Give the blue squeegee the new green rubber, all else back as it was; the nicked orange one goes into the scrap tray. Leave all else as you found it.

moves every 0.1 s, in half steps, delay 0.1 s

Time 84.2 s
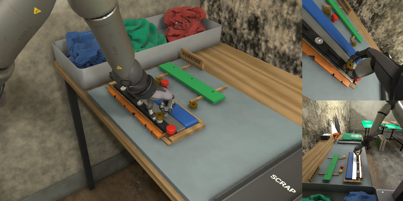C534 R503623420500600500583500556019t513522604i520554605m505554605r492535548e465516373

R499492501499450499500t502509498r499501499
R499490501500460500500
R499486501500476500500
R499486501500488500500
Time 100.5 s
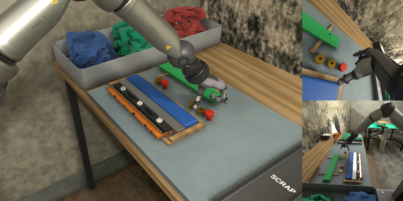C534 R539620427500600500597500523059t512491604i513589604m505537567r492534555e464527405

Rm500500497
hold
hold
Re504498490
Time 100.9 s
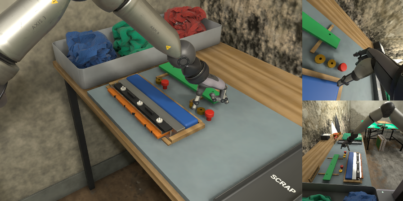C534 R539620427500600500597500523060t512490603i513589604m505537563r492534555e464527405

hold
Re508498483
hold
Re508498486
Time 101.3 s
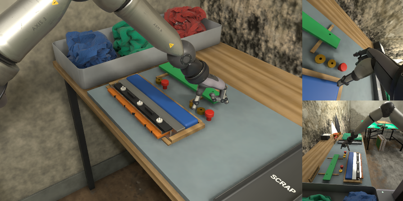C534 R539620427500600500597500524060t512490603i513589604m505537563r492534555e464526403

hold
Re508498486
hold
Re509498481
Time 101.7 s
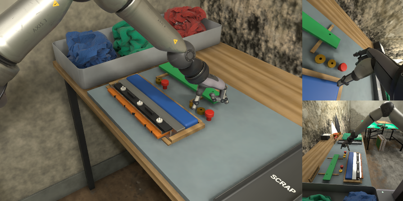C534 R539620427500600500597500524060t512490603i513589604m505537563r492534555e465526401

Re509498479
Re512498473
Re514500471
Re516500466
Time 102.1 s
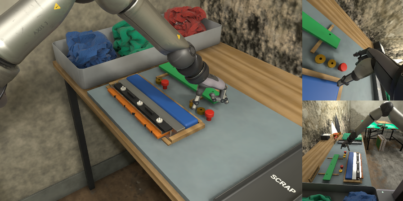C534 R539620427500600500597500524060t512490603i513589604m505537563r492534555e467526398

Re519502457
Re526506444
R493500499499502499500t500508500i499494501e523506447
R479500496499510499500t501513497i500489496
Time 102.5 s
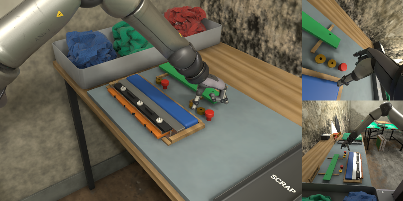C534 R539620427500600500597500523060t512490603i513588604m505537563r492534555e470526392

R459502494500518500500t500515490i500489494
R433502492500530500500t500513487i500487486
R413504486500540500500t500510490i500489490e442460561
R398506480500550500500t501511494i501489493e436460558
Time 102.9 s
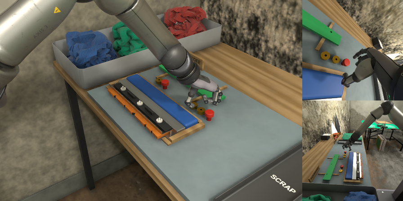C534 R533621426500600500599500513034t513508594i513571595m505537563r492534555e468523392

R389506477500556500500t501511498i501490498e439464547
R388506476500556500500t501506499i501495499e443470539
R393506478499552499500t500502500i500495500e451476534
R408508481499546499500i501495500
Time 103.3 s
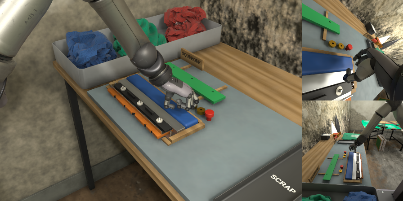C534 R515622423500600500599500483018t514518591i514561591m505537563r492534555e458517401

R426510485500536500500
R449512490500524500500t500502500
R470512494500514500500t501504500
R486508497t500502499i500498499m500500499
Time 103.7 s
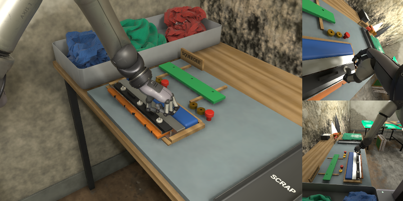C534 R504624420501600500593499464016t514518591i515557591m505536563r492534555e452515405

Rt500501500i499500500
Rt500501500i500498500
Ri500501500
Ri500501500m500500501
Rt500501500
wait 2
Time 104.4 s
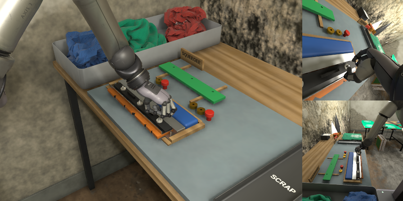C534 R503625420501600500593499463012t514522591i514557591m505536563r492534555e452516406

R497506500501502501500
R496514499
R496524499
R497528500499500501500
R497524500
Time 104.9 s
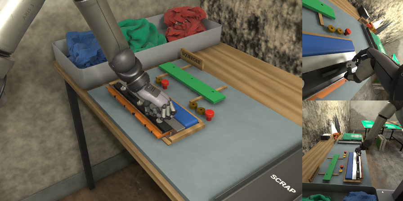C534 R503627420500600501592500462012t514522591i514557591m505536563r492534555e452517407

R497516500t500504500i500496501
Rt500505500
Ri500496501
Ri501495501
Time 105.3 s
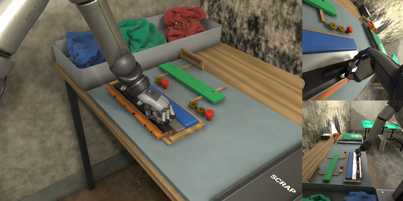C534 R503630420500600500592500462007t514525591i515554591m505536563r492534555e453519409

R499502501500500500500t500498500
Rt500498499i500499499
Rt501502498i500498498m500500498r500500499
Ri500499499m500500497r500500497
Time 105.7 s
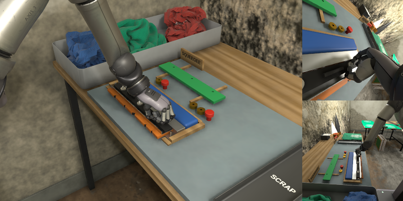C534 R503630420500600500592500462007t514524590i515551591m505536563r492534555e453519409

Rt501504499i500498500
Rm500500497
Ri500497500m500500497r500500498
R499496501
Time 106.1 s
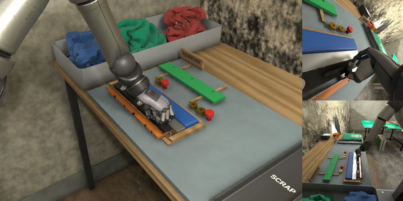C534 R503630420500600500592500462006t514526590i515551591m505537559r492534553e453519409

R499492501m500500498r500501498
R497486500
R499480499t501505498i501496498
R499474499i501495498m500501499r500501499
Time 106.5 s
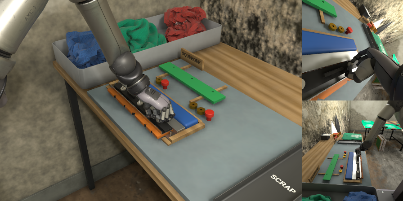C534 R503629420500600500592500462005t515526590i515551592m505537557r492535551e453518409

R497470500t500506498i501494497m500501498r500501498
R499472501i501493497
R497476500t500507498m500500498r500501498
R499482501m500500498
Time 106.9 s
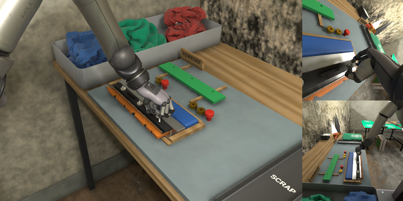C534 R503624420500600500592500462006t514526590i515551592m505538555r492536549e452516406

Rr500500498
hold
hold
hold
R510498515500488500500
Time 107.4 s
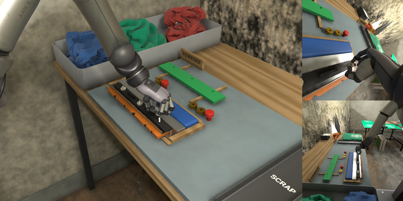C534 R503623420500600500592500462006t514526591i515551592m505538553r492536547e451514405

R521498533500474500500e510508498
R537500557500454500500e517514500
R550500575500438500500e525520499
R562500595500424500500e533528501
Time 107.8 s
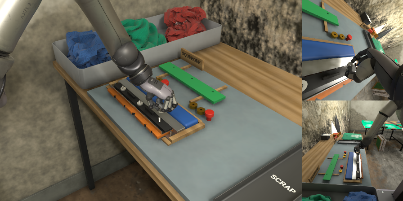C534 R505623424500600500596500473006t514526591i515551592m505538553r492536547e452515405

R569498605501416499500
R570498606501414499500
R567498603501416499500e555548486
R559512592501424499500e573562467
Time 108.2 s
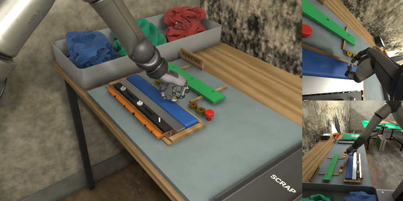C534 R516623440499600500599501517006t514526591i515551592m505538553r492536547e458520405

R551532577501438499500e580576460
R537550552501458499500e562576479
R522558526501476499500e534564508
R507550513e512542520
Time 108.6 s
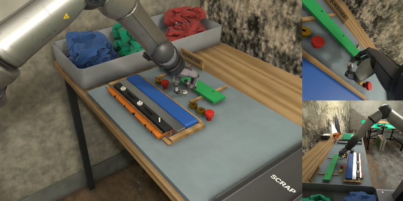C534 R525627453500600499586501552006t514526591i515551592m505538553r492536547e470531400

R500534506i501494497
Rt500503499i500497499
Rt500499500i500501500
Rt500498500i500502500
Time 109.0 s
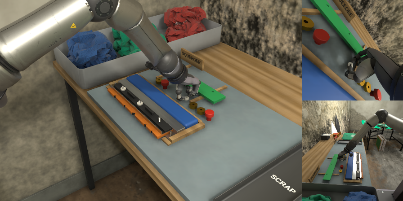C534 R526634455500600500583500556006t514526591i515551592m505538553r492536547e471537403

Rt500497500i500503500
Rt500496500i499506500m500499502r500499502
Rm500500505r500499504
Rm500499506r500500505
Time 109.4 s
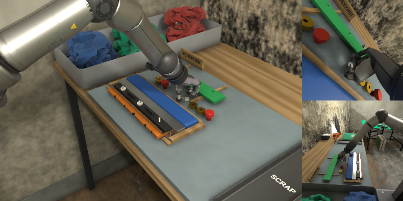C534 R526634455500600500583500556010t514523591i515554592m505537553r492536547e471537403

Rm500499506r500499505
Rm500500505r500499505
hold
R497496500
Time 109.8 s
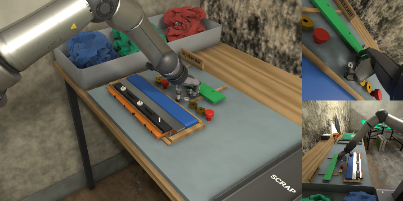C534 R526634455500600500583500556012t514522591i514557592m505536561r492534553e471537403

R497488500r500500501
R497478500
R497466500
R493456499500504500500t500501500
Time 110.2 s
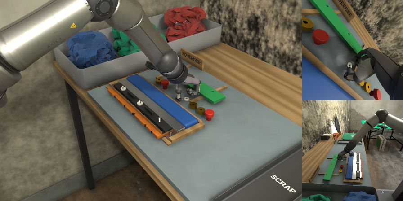C534 R526633455500600500583500555013t514521591i514557592m505537562r492534555e471536403

R476448493500516500500
R453448485499532501500
R425460478499552501500e420430548
R405476470500570500500e411438556
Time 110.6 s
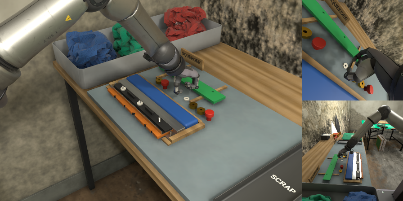C534 R523626454500600500587500549012t514522591i514557592m505537562r492534555e467529402

R392490463499580499500
R389496460500584497500
R390500461500582500500e441472527
R397500463500576500500e466480509
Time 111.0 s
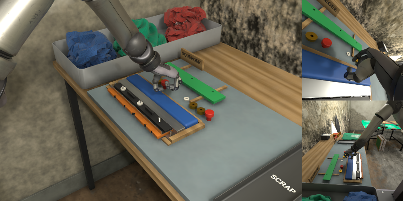C534 R507623449500600500599500511012t514522591i514557592m505537562r492534555e453520411

R409502468499566501500e482488502
R426502473499554501500e485494505
R447506483499538501500e487500507
R466508489499524501500e493504510
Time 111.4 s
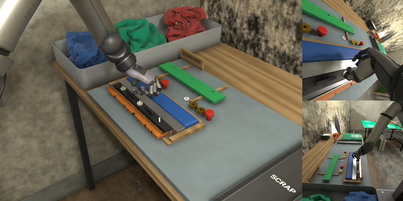C534 R492623443500600501596500472012t514522591i514557592m505537562r492534555e448518412

Re499504507
hold
R497502500
hold
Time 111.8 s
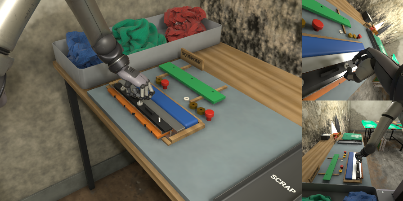C534 R488624442500600500593500462012t514522591i514557592m505537562r492534555e447518414

hold
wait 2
R499506499e506506500
R499514499e513512501
R499524499e518518504
